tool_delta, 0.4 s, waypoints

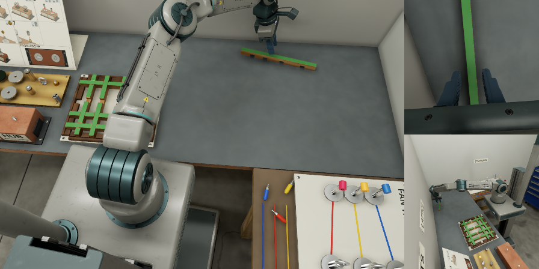R 240 846 789, 30 95 -10, -30 0 -95, 31. Base. Camera 1762, -1 89 46, 100 2 0

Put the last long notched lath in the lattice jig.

R498499551500500499500 B500500500
